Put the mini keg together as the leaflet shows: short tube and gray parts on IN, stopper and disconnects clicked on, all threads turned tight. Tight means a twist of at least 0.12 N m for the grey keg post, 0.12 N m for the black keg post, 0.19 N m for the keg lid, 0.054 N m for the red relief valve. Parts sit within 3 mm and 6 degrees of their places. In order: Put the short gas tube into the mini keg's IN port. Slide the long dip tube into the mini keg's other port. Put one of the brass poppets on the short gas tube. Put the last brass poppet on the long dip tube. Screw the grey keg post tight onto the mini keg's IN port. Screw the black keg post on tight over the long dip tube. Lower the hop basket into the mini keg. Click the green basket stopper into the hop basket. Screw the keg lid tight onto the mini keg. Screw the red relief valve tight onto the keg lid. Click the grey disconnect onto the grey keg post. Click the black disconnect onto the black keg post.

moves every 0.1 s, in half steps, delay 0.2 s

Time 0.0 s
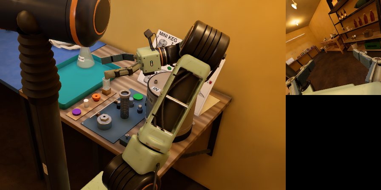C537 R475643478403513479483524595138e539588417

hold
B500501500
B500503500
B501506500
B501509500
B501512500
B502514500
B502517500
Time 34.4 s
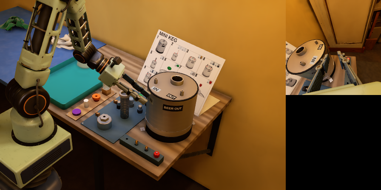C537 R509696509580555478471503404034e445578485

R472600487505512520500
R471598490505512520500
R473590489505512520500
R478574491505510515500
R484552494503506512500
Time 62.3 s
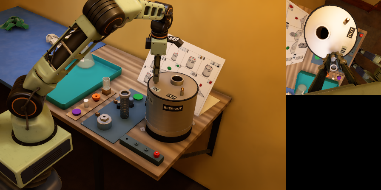C537 R523688540500600502499502400022e478593468

R500510500500462500500
R500510500501462502500
R500506500501462502500
R500502500500470500500
R498504501
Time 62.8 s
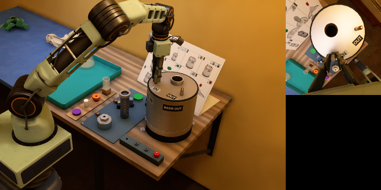C537 R524690540499600502534503406022e482597465

R498504501
R498502501
hold
hold
R498502501500544500500
R498502501500588500500
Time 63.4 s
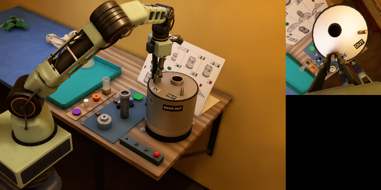C537 R524690540499600502543502410022e483598465

R498502501500604500500
R500502500500604500500
R499502498500604500500
R499502498500604500500
R499502498500604500500e481488520
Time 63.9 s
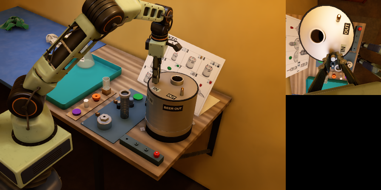C537 R523690540501600503464503407022e477593469

R499502498500606500500
R499502498500604500500
R501502497498602501500
R501502497498604501500
R501502497500606500500
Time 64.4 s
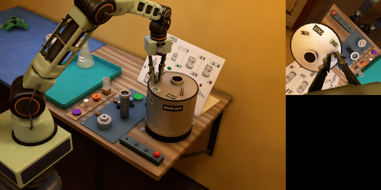C537 R523691540502600501402503479022e471589475

R498502496500604500500
R498502496498604501500e490498520
R498502496498604501500
R498502496498604501500
R498502496498604501500
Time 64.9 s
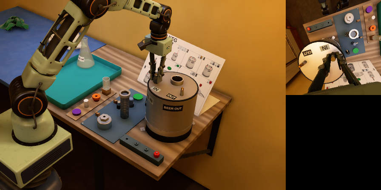C537 R524691540502600499429502570022e467588481

R498502496498604501500
R498502496498604501500
R498502496498606501500e493502514
R498502496498604501500
R498502496500602500500
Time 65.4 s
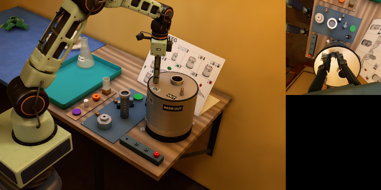C537 R524691540500600498521502598022e464588487

R498500496500604500500
R499500498498604501500
R499500498498602501500
R499500498500604500500
R499500498500606500500
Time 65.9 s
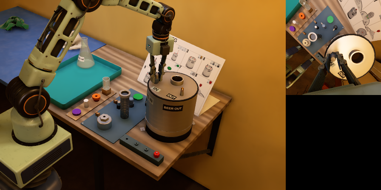C537 R524691540498600499593502537022e461588491

R499500498500598500500
R499500498500560500500e496500502
hold
R499500498500502500500
hold
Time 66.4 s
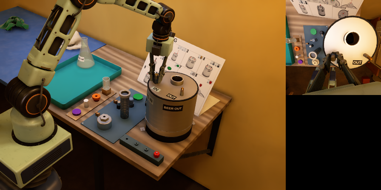C537 R523691540498600501593502463022e458588494

R499500498500500500514
hold
R500500500500496500500
R501500502500476500500
R501500502500450500500
R500500500500422500500
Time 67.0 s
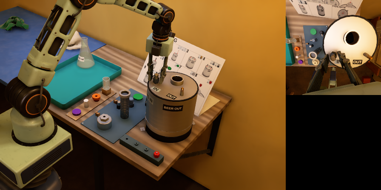C537 R523691540498600501593502463036e458588494

R500500500501400502500
R500502500498392501500
R500502500500392500500
R500500500500390500500
R502498499500388500500
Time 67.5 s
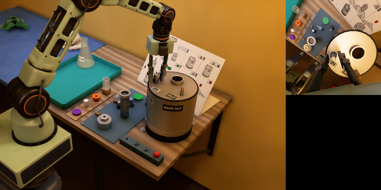C537 R523691540497600499593503537036e461588492

R500500500500392500500
R500500500501392502500
R500500500501390502500e518500476
R500502500500388500500
R500502500500390500500
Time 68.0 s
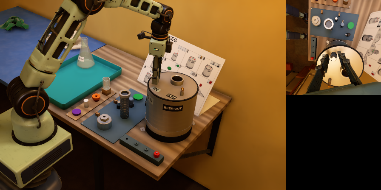C537 R523691540500600497515503599036e463588487

R498500501500390500500
R500500500500390500500
R500500500500390500500
R500500500500388500500e518506474
R500500500500390500500
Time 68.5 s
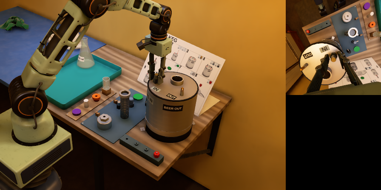C537 R523691540502600498422503562036e467588482

R500500500500392500500
R499500503500390500500
R500500500500392500500
R500500500500390500500
R500500500500390500500e529518473
